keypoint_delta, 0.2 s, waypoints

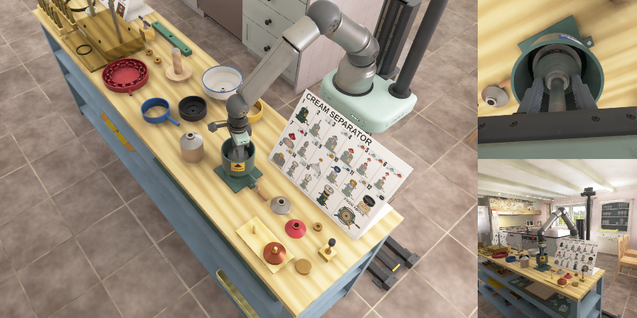R -1 1104 881, 0 100 1, -32 0 95, 41. Base. Camera 2049, 0 80 60, 100 0 0

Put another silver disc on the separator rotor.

R500500500499499504501499496 B500500500
